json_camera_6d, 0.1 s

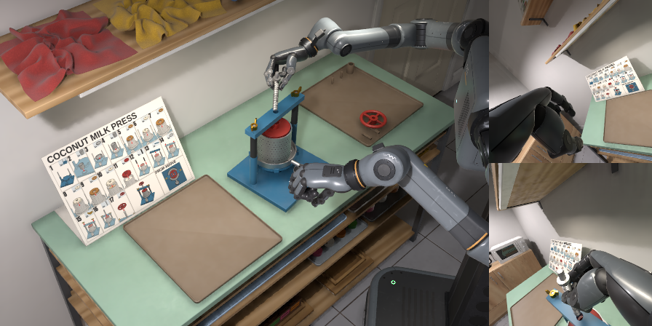R 97 -235 1805, -26 96 -12, -95 -22 23, 8, tips 16 33 124, 24 58 125, 6 58 124, -14 43 56. L 135 75 1353, -33 62 71, 92 38 9, 24, tips 17 -18 124, 26 -74 125, 6 -44 75, -13 -40 66. Base. Camera 2236, 0 -71 -70
{"right": {"position": [0.097, -0.235, 1.805], "rotation": [-0.196, -0.176, -0.965, -0.946, -0.224, 0.233], "gripper": 0.008, "thumb": [0.016, 0.033, 0.124], "index": [0.024, 0.058, 0.125], "middle": [0.006, 0.058, 0.124], "ring": [-0.014, 0.043, 0.056]}, "left": {"position": [0.135, 0.075, 1.353], "rotation": [0.213, -0.688, 0.694, 0.920, 0.380, 0.095], "gripper": 0.024, "thumb": [0.017, -0.018, 0.124], "index": [0.026, -0.074, 0.125], "middle": [0.006, -0.044, 0.075], "ring": [-0.013, -0.040, 0.066]}, "base": [0.000, 0.000, 0.000]}

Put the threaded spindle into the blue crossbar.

{"right": {"position": [0.099, -0.230, 1.808], "rotation": [-0.203, -0.158, -0.966, -0.946, -0.222, 0.235], "gripper": 0.000, "thumb": [0.020, 0.051, 0.118], "index": [0.024, 0.044, 0.120], "middle": [0.006, 0.053, 0.122], "ring": [-0.013, 0.043, 0.056]}, "left": {"position": [0.135, 0.074, 1.353], "rotation": [0.213, -0.688, 0.694, 0.920, 0.380, 0.095], "gripper": 0.024, "thumb": [0.017, -0.018, 0.124], "index": [0.025, -0.073, 0.125], "middle": [0.006, -0.044, 0.075], "ring": [-0.013, -0.040, 0.066]}, "base": [0.000, 0.000, 0.000]}
